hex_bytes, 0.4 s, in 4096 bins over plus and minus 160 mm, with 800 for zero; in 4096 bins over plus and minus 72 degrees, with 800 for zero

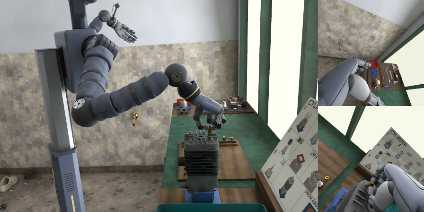R 148 330 872, 0 100 0, 100 0 -3, 2, tips 18 34 106, 19 58 108, 6 45 63, -10 42 57, -22 41 51. L -158 21 1868, 82 54 -17, 1 -32 -95, 96, tips 15 12 123, 21 -106 124, 4 -106 125, -13 -107 122, -28 -104 102. Base. Camera 576, -2 26 97, 100 7 0

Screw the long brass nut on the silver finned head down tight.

8087E17F6800806D15FFF800800800800800800800800800800800800800800800800800800800800800000800800800800800800800800800800800800800800800800800800
